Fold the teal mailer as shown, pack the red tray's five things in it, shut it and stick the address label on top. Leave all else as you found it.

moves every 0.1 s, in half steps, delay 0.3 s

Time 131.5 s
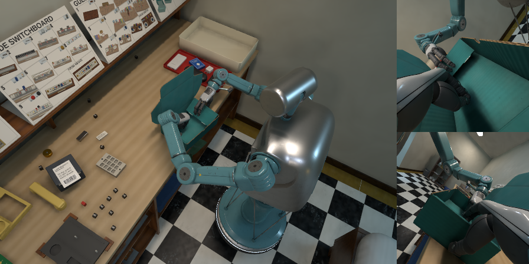C555 R524794493483593467439464429061t515512625i521586625m504591625e611781519 L498800470496599513435508425000t515457623i521451625m507453624e508766384

R500512504509500491500t500504499i500494500m500497500
R502512505509500491500t500504499i500494500m500497500
R502510505509500491500t500504500i500494500m500496500
R500510504512500490500t500503500i499494500m500496500
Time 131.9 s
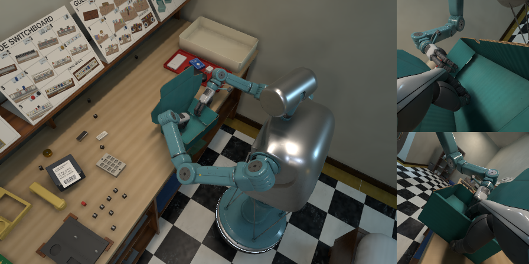C555 R525796494490596476437475427053t515516625i521582625m504587625e609779521 L498800470496599513435508425000t515457623i521451625m507453624e508766384

R497510501529500488500t500504500i499494500m500496500
R496512500542500488500t500505499i500493499m500496499
Rt500507499i500492499m500495499
R500504504503502504500t501507499i500492499m500495500
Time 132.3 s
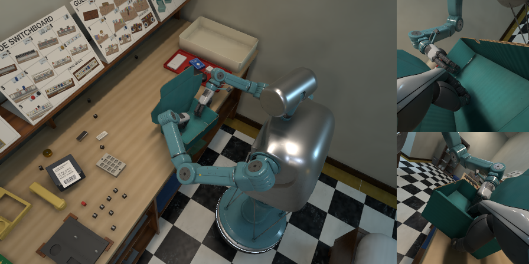C555 R525797495497599485435486425045t515521624i521578625m504583625e607777522 L498800470496599513435508425000t515457623i521451625m507453624e508766384

R504502506490500511500t501507499i500492499m500496500
R503500508485500512500t500507499i500492499m500496500
R503498508482500513500t500507498i500490498m500495499
R504498509480500517500t500507498i499489498m500495499
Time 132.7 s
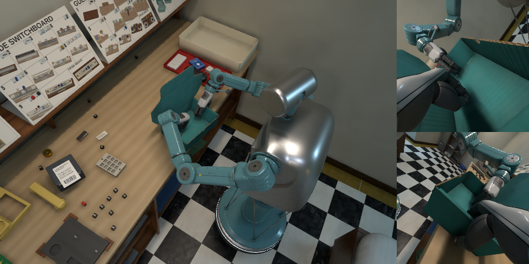C555 R525799495499600499434498425032t516528623i521572625m504577625e605775522 L498800470496599513435508425000t515457623i521451625m507453624e508766384

R504498509479500519500t501508498i499488498
R503496508481500515500t501510498i499488498m500497500
R502498505488500510500t501511497i500488497m500497500
Rt501513496i500486496m500496499
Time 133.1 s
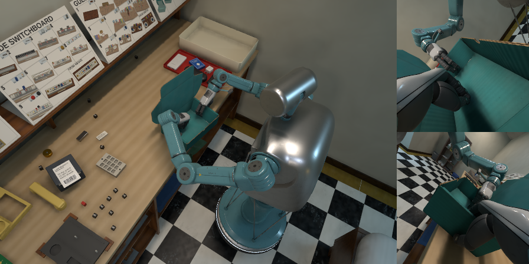C555 R526798496488598486436481426024t516532623i521570625m504572624e611778522 L498800470497599514435508425000t515457623i521451625m507453624e508766384

Rt501514496i500485496m500495499
Rt501515496i499484496
Rt502516495i499483496m500495499
Rt502517494i499483495m500494499
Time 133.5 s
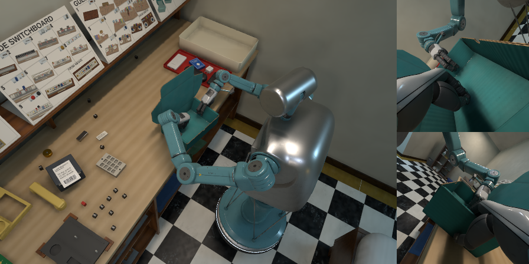C555 R526798496482596479437472427022t516533623i521569625m504571624e615780521 L498800470497599514435508425000t515457623i521451625m507453624e509766384

Rt502518493i499482494m500494498
hold
R500498504494500504500t502520492i499481494m500494498
R502496505488500510500
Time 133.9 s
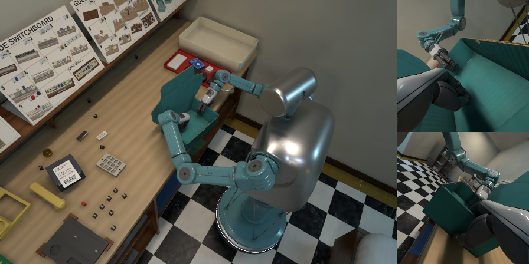C555 R526798496482596479437472427021t516533623i521569626m504570625e615780521 L498800470497599514435508425000t515457623i521451625m507453624e509766384

R502494505488500510500t502522492i499480494m500493498
R500492504491500509500t503523491i499479493m500492498
Rt503524491i500479493m500493498
R497494501499500502500t503525489i500480493m500494498
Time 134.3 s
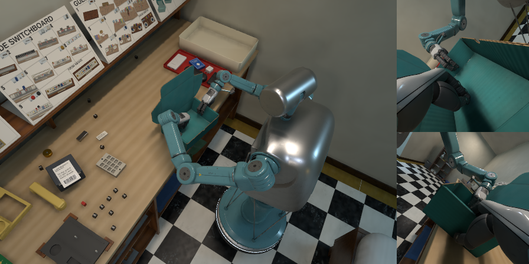C555 R527798497478594475438467429018t516534623i521567625m504568624e616781521 L498800470497599514435508425000t515457623i521451625m507453624e509766384

R496496498508500493500t503527488m501494498
R495498497514500487500t503529487i499481492
R495500497509500491500t504530487m500495499
R496500498504500497500t504531485i498481492
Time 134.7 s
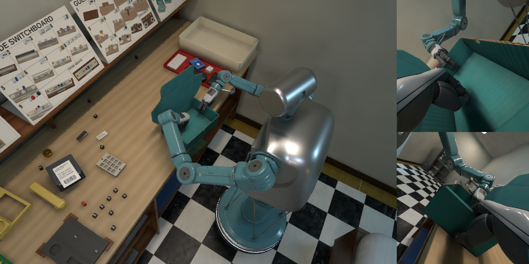C555 R527798497477594474439465429011t516535623i521561625m504563623e617782520 L498800470497599514435508425000t515457623i521451625m507453624e508766384

Rt504532484m500496499
Rt503531484i498483493m500495498
Rt504531484
R495498497
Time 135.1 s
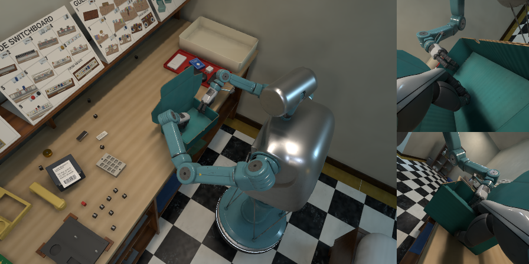C555 R527798497482596480437473428005t516538623i521557623m504559623e615780522 L498800470497599514435508425000t515457623i521451625m507453624e508766384

R495498497501500498500
R494500495509500491500
R494502495518500482500
R494504495522500480500
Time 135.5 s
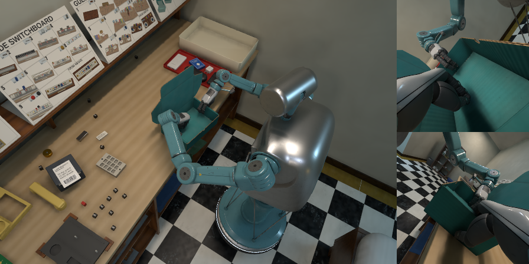C555 R527798497482596480437473427004t515538623i519556624m504558622e615780522 L498800470497599514435508425000t515457623i521451625m507453624e509766384

R493508496524500479500
R493510496524500479500
R495512497522500480500
R496514498517500484500
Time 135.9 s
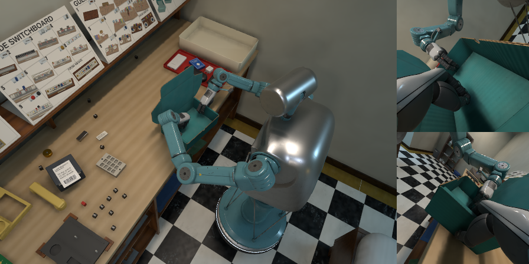C555 R527798497494600493435490425004t515538623i519556624m504558622e610777523 L498800470497599514435508425000t515457623i521451625m507453624e509766384

R496516498513500488500
R497516501508500493500t505532483i501485494m500498500
hold
R499516502
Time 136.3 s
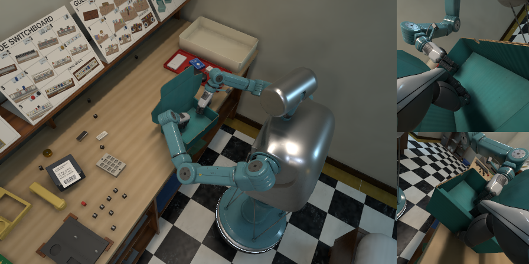C555 R527798497505600506434507425003t515538623i519555623m504557621e603773523 L498800470497599514435508425000t515457623i521451625m507453624e509766384

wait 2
L501492498
R500516500499500497500 L501458498
R504512502491498504500 L500416500
R502508505485498512500 L499398497t504470484i498521489
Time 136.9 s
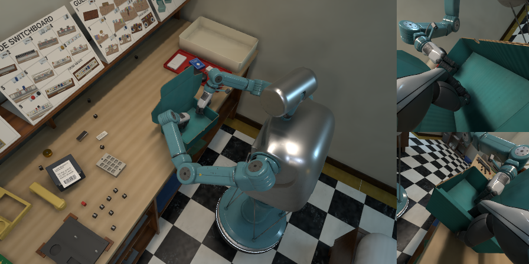C555 R526798497506599509434511425004t516538623i521555623m504557622e602772523 L498800470497599514435508425000t515457623i521451625m507453624e509766384

R482506518488496510500 L496402491498498499500t503477489i498515492m498505497
R459508526495494504500 L489418478498494499500t501492497i499504498m497498500
R449508530500492500500t503531484m501495498 L477448457497486496500t500507501i500492500m497490501
R448508532501492498500 L471474438496482495500t500506501i500495500m498493501
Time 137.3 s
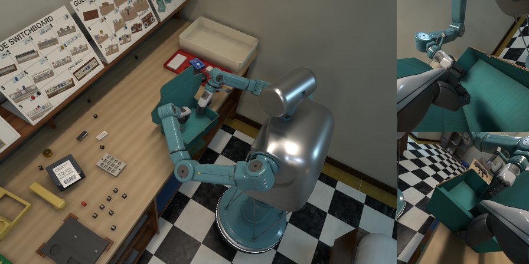C555 R526798497502600502435503424003t516538623i521556624m504558623e605774524 L498785470497599513435508425000t516457623i521450625m507453624e505761385

R448508532501494498500 L465488428495480497500t500511501i500492500m499490501
R448508532501494498500 L464490425495478497500t500505501i500497501m500496501
R447508533503492499500 L464490425495478497500t500508500i499493500m500492500
R447508533503492499500t505530484m500493496 L464490425495478497500t500503500i500497500m500497500e494492432
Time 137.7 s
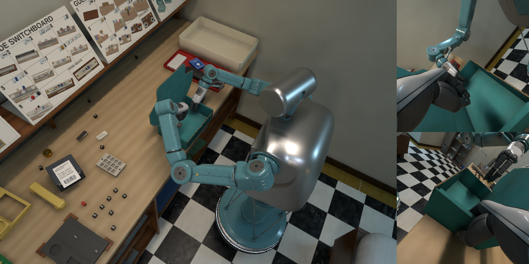C555 R517798502499600500438499421004t515539623i521557624m504559623e596770522 L495773463497599511440507420000t515458623i521446625m504447624e502756379

R447508533503494499500 L464492425496478495500t500507500i500493500m500493500
R451508531503494499500 L464490425496478495500t500502500i500498500m500498500
R470508518 L464492425495478497500t500507500i500493500m500493500
L464490425495478497500t500502500i500498500m500498500
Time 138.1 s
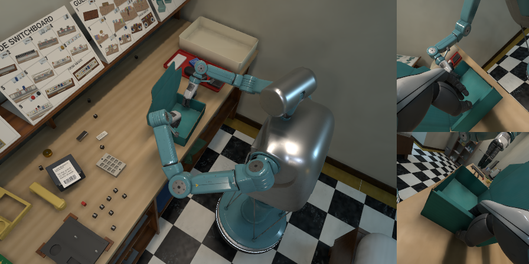C555 R506798509500600499443499418004t514540623i521557624m505560623e583761518 L488770446497600507454505411013t515467624i521440625m504439625e500756364

L464490425495478497500t500507500i500493500m500493500
L466492431495480497500t500510500i500490500m500490500
L479496458496488498500i500491500m500491500
L492498485
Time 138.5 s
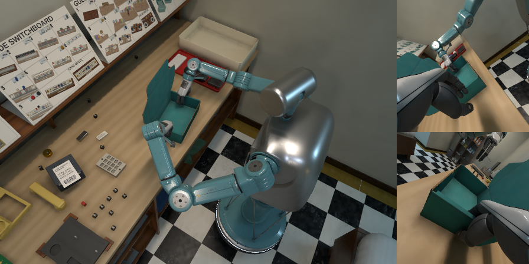C555 R498798513500600499446499416004t514540622i521557624m505561623e574753514 L479768427499600503472503404025t515473624i521433625m504433625e501754350

L498500499498500499500
hold
R500500500500500500500t507530484i499485493m500491496
hold
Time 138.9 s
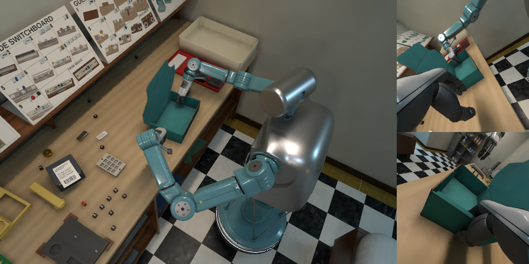C555 R498798513500600500446499416004t514540622i521557624m505561623e574753514 L475766417500600501481501402044t515482624i521424625m504423625e502752343

R500502500
hold
Rt507528486i499486495m500492497 L501502498
R499504502t507526487i499487495 L516504465500488500500
